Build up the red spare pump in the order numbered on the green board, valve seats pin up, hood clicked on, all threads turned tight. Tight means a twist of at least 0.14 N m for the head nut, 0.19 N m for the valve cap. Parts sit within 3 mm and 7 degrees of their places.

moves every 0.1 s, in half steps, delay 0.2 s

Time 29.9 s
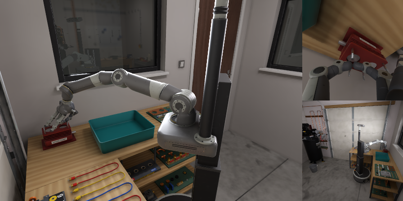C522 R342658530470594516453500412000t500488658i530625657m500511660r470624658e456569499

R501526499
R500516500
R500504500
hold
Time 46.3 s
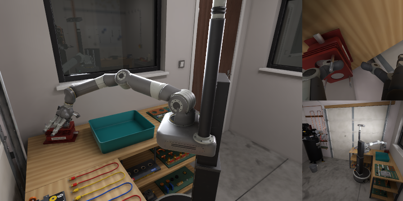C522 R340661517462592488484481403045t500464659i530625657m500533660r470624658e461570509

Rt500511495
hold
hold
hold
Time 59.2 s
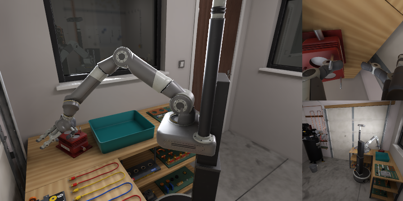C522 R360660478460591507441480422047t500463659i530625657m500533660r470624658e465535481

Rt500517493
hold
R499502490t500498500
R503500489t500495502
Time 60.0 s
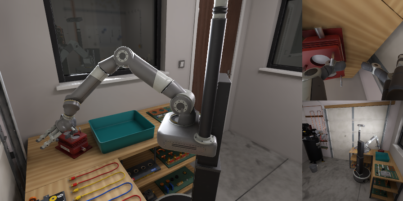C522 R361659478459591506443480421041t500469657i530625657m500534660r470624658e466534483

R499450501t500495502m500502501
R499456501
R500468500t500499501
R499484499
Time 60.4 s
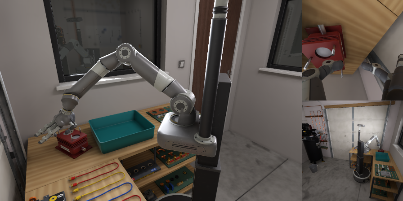C522 R360649478459591507441480422049t500463658i530625657m500535661r470624658e469530482

R499496499
hold
hold
R499518501499502499500t500501500m500499500r500501499
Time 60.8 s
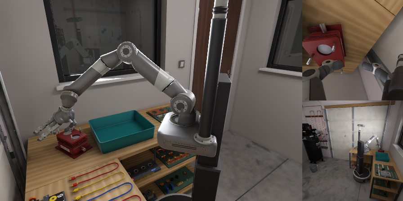C522 R360646478459591507441480422050t500462659i530625657m500535661r470624658e470529482

R494538502499504496500t500504499i500498502m500495499r500499500
R493546501499502496500t500503499i500499500m500498499r500501499
R494542500497502497500t500506498i500498502m500491497r500500499
R500536500t500500499i500501499m500501499r500503497
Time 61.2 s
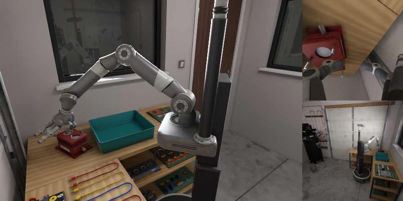C522 R359652478461592507439480423046t500464659i530625657m500533661r470621660e468532482

R501534501m500502500r500505496
R500532500i500503497r500505496
R500528500
R500514500r500503497
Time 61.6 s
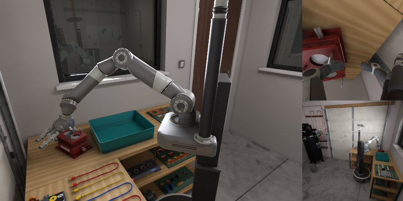C522 R359661478462592507438480424044t500465658i530623658m500533660r470622660e463538482

Ri500503497
hold
hold
R503500495
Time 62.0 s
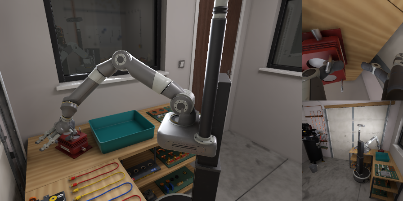C522 R359663478462592507438480424045t500465658i530622659m500533660r470624657e463539482

R506500489
R509498486
R511500485
R512500481t500501500
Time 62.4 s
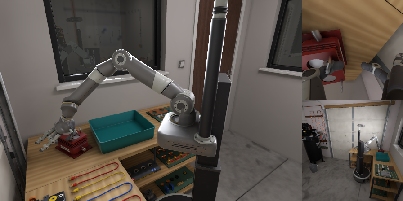C522 R359663477462592507439480423045t500464658i530622659m500533660r470625657e463538482

R516498475
R517498474
R520498469t500502499
R522498464t500503499
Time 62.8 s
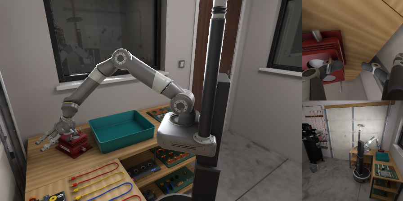C522 R360663477461592506441480422047t500463659i530622659m500533660r470625657e464537482

R522498462
R525496459t500505498
R527496455
R527496452t500507497
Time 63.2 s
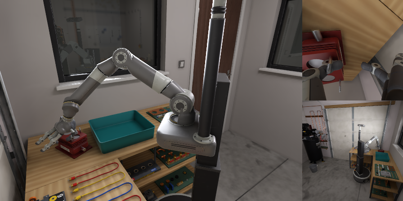C522 R361662476461592505443480420048t500461659i530622659m500533660r470625657e464536482

R528496451
R530494449t500509496
R529494448
R530494447t500510495
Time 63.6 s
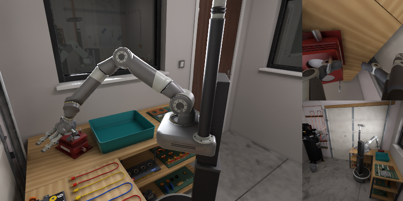C522 R362662475460592504445479419049t500460660i530622659m500533660r470625657e465535482

R529494445t500511495
R530494444t500512495
R529494442t500513495
R529494442t500513494
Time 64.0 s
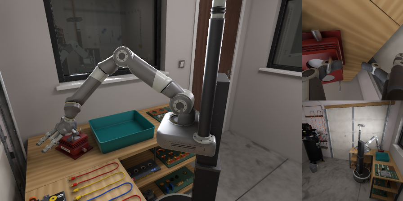C522 R363662473460591503445479419049t500461659i530622659m500533660r470625657e466534481

R530494441t500514494
R529494439t500515494
R531492438t500515494
R531492438t500515494
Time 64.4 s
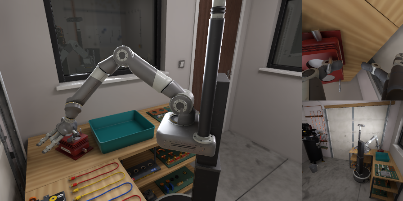C522 R364662472460591503445478419048t500461659i530622659m500533660r470625657e466533481

R531492438t500515493
R529492437t500516493
R529492437
R529492437
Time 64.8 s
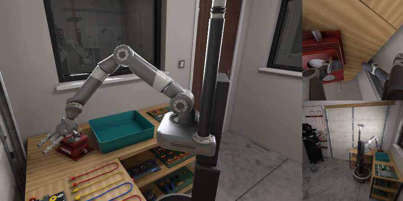C522 R366662470460591503446478419047t500462658i530622659m500533660r470625657e467532479

R531492435t500516493
R531490435
R529490434t500516493
R529490434t500516493
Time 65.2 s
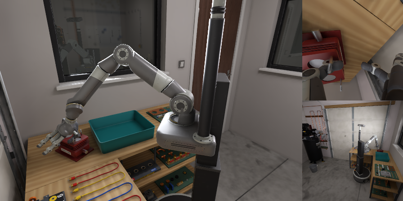C522 R367662468459591503446478419046t500463658i530622659m500533660r470625657e467531478

R529490434
Rt500517493
hold
hold
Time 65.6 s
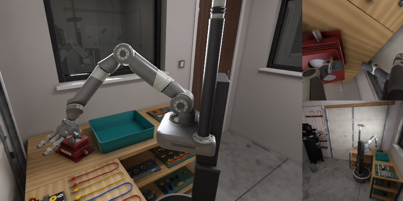C522 R368662467460591503445478419045t500464658i530622659m500533660r470625657e467530476

hold
hold
Rt500515494
R518490452
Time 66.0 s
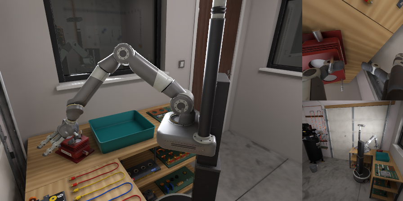C522 R369662466460592503444478420044t500466658i530622659m500533660r470625657e468530476

R519490449t500514494
R520488447
R522488446t500513494
R522488446
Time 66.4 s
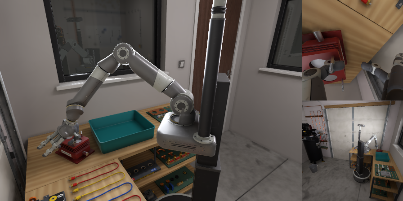C522 R370662465460592503444479420043t500467658i530622659m500533660r470625657e468529474

R523490445t500512494
R525490443t500512495
R525490443t500511495
R526490442
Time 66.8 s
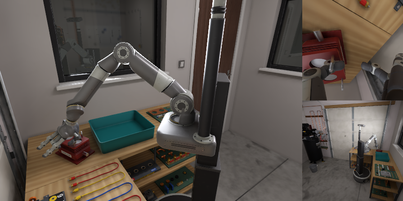C522 R371662463460592503444478420043t500467658i530622659m500533660r470625657e468528473

R526490442
R526490442t500511495
R528490441t500510495
R529490439
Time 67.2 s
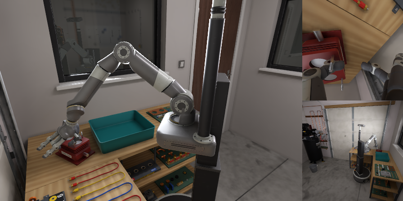C522 R372661461460592503444478420043t500466658i530622659m500533660r470625657e468528472

R529490439
R529490439
R529490439
R531490438t500511496
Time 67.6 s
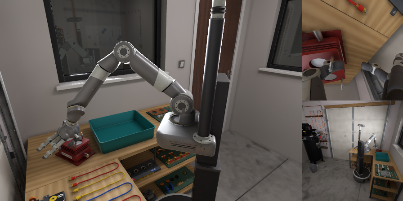C522 R373661459460591503445478419044t500465658i530622659m500533660r470625657e469527470

R531490438
R531490438
R531490438
R531490438
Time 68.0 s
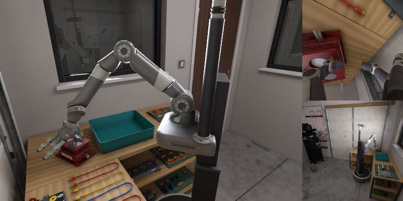C522 R374661457460591503445478419045t500464659i530622659m500533660r470625657e469526469

R532490440
R532490440
R531490438t500512494
R531490438
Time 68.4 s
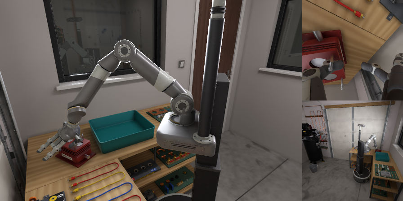C522 R375661456460591503445478419046t500464659i530622659m500533660r470625657e470525467

R532490437
R533490438t500513494
R533490438
R532490440
